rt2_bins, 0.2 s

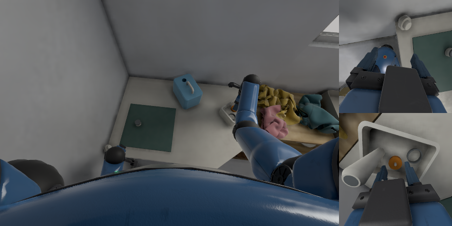R 556 -437 85, -4 -7 -100, -82 58 -1, 50. L 244 275 102, 16 30 -94, 88 -47 0, 94. Camera 93 -1 904, 45 -1 -89, -2 -100 0

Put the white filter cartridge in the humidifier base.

0 122 144 141 133 125 130 119 128 128 128 128 128 128 0
